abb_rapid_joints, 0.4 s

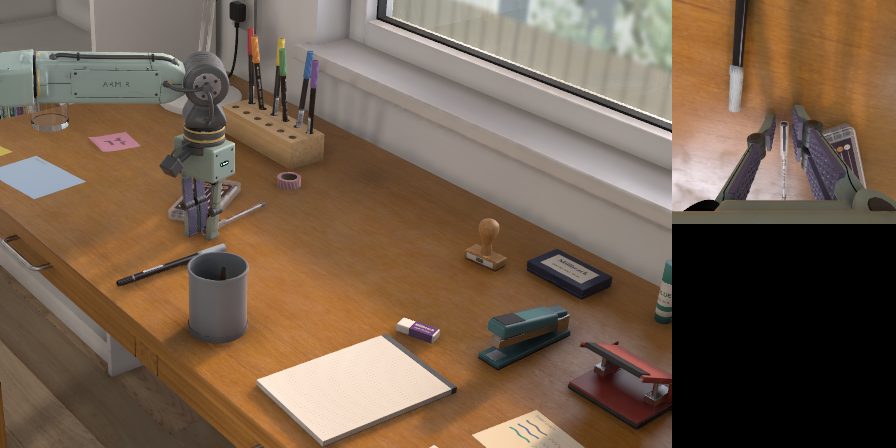R joints -98 94 93 80 -95 -88 -40, 543 504 18, 0 0 -100, -84 54 0, 21. Torso joints 571. Camera 860 -1062 838, -6 89 -45, 99 9 5
MoveAbsJ [-97.8,94.4,93.2,80.0,-95.0,-87.9,-39.6], vmax, fine, tool0;
g_MoveTo 21.0;
Set_torso [571.5];

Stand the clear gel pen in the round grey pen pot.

MoveAbsJ [-97.6,94.3,93.3,79.7,-94.9,-87.8,-39.4], vmax, fine, tool0;
g_MoveTo 15.0;
